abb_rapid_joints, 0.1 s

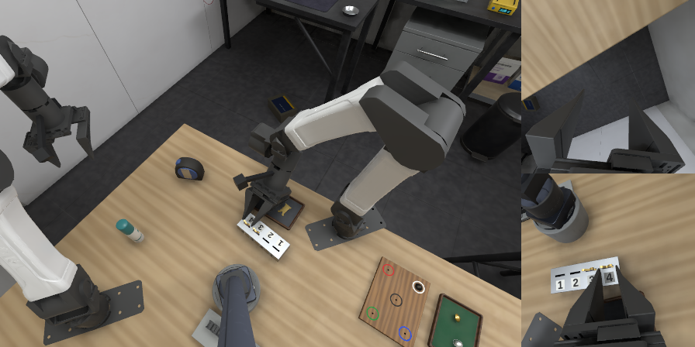R joints 34 -6 147 40 50 93, 141 -72 39, -37 53 -77, 85 53 -4, 25. L joints 1 27 75 81 90 -1, 397 295 108, -4 -1 -100, 3 100 -1, 75. Camera -95 -22 631, 50 -17 -85, -32 -95 0
T_ROB_R: MoveAbsJ [34.2,-5.9,146.7,39.8,50.0,92.9], vmax, fine, tool0;
T_ROB_R: g_MoveTo 25.0;
T_ROB_L: MoveAbsJ [0.8,26.8,74.8,80.8,89.7,-0.7], vmax, fine, tool0;
T_ROB_L: g_MoveTo 75.0;

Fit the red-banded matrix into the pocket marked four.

T_ROB_R: MoveAbsJ [34.0,-5.7,146.4,40.0,50.0,92.7], vmax, fine, tool0;
